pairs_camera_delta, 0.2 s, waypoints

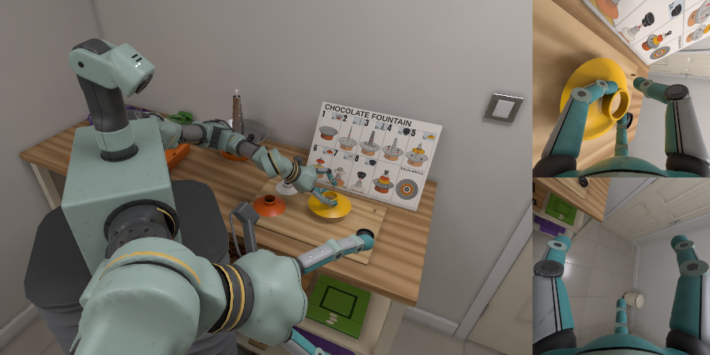R 72 143 438, 69 20 70, 70 8 -71, 142, tips 0 -82 147, 71 41 147, -71 41 147. L 211 43 1184, 80 36 48, 46 -88 -10, 49, tips 0 28 147, 13 -7 147, -47 -26 148. Camera 820, 0 -81 -59

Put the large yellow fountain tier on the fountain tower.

R: position x=+0 y=+0 z=+0 rotation rx=+0.0 ry=+0.4 rz=+0.3 | L: position x=-43 y=-76 z=+5 rotation rx=-0.1 ry=-6.3 rz=-4.8 grip=-14 thumb thumb_x=+0 thumb_y=+0 thumb_z=+0 index index_x=-8 index_y=-2 index_z=-2 middle middle_x=+9 middle_y=+4 middle_z=+0
